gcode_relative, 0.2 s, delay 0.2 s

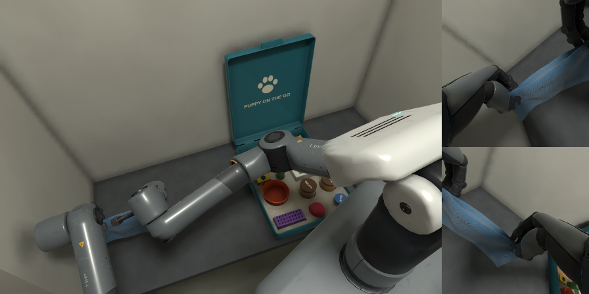R 545 129 171, -1 0 -100, 91 -41 -1, 3, tips 17 42 121, 25 62 124, 6 60 124, -14 43 56. L 615 293 163, -1 1 -100, -92 40 2, 3, tips 18 -42 121, 25 -63 125, 6 -60 124, -14 -43 56. Base. Camera 59 194 930, 54 -36 -76, -64 -76 -9

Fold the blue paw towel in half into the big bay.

T1 G91 G1 X0.9 Y-0.3 Z4.0 A0.0 B0.0 C0.0 S0.0
T2 G91 G1 X0.4 Y-0.6 Z4.9 A0.0 B0.0 C0.0 S0.0
